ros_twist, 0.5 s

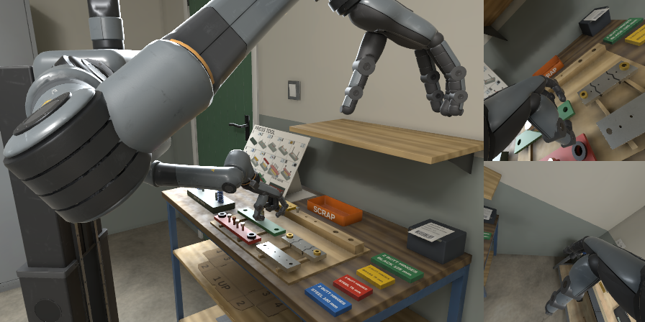R 544 -267 528, 0 0 -100, 100 0 0, 96, tips 17 -13 122, 29 106 123, 6 107 125, -18 107 121. L 370 337 93, 1 -1 -100, -81 -59 0, 24, tips 17 -17 109, 26 -71 109, 6 -44 75, -13 -40 67. Base. Camera 390 -766 590, -9 96 -27, 100 9 -3

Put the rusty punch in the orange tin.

right_twist: {linear: {x: 0.000, y: 0.000, z: 0.000}, angular: {x: 0.00, y: 0.00, z: 0.00}}
right_gripper: {position: 0.096}
right_thumb: {thumb_x: 0.000, thumb_y: 0.000, thumb_z: 0.000}
right_index: {index_x: 0.000, index_y: 0.000, index_z: 0.000}
right_middle: {middle_x: 0.000, middle_y: 0.000, middle_z: 0.000}
right_ring: {ring_x: 0.000, ring_y: 0.000, ring_z: 0.000}
left_twist: {linear: {x: -0.159, y: 0.104, z: 0.024}, angular: {x: 0.02, y: 0.01, z: 0.02}}
left_gripper: {position: 0.014}
left_thumb: {thumb_x: 0.000, thumb_y: -0.008, thumb_z: 0.000}
left_index: {index_x: 0.000, index_y: 0.006, index_z: -0.001}
left_middle: {middle_x: 0.000, middle_y: 0.000, middle_z: 0.000}
left_ring: {ring_x: 0.000, ring_y: 0.000, ring_z: 0.000}
cmd_vel: {linear: {x: 0.000, y: 0.000}, angular: {z: 0.000}}
